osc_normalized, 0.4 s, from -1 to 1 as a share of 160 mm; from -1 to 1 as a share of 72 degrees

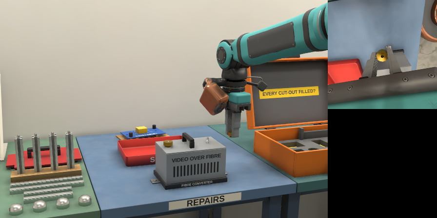R 572 -31 119, -1 0 -100, -100 9 1, 23. Camera -357 670 454, 87 -45 -23, -46 -89 0

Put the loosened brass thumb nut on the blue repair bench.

[0.005, -0.155, -0.260, -0.001, -0.005, -0.611, 1.00]
